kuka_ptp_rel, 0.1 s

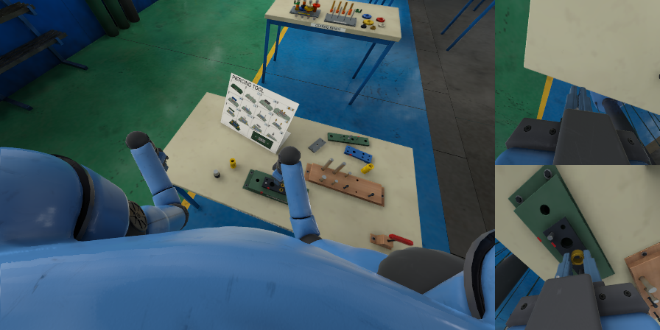R joints -20 4 109 0 -112 -37, 426 -90 92, 0 -1 -100, 84 -55 0, 24. L joints 40 11 102 0 -112 -41, 395 479 101, 0 0 -100, -2 -100 0, 5. Torso joints 784. Base. Camera 94 11 831, 46 8 -88, 16 -99 0

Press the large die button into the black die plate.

R: PTP_REL {A1 -1.00, A2 0.03, A3 -0.17, A4 0.06, A5 0.13, A6 -0.53}
R: GRIP(15.4)
L: GRIP(7.5)
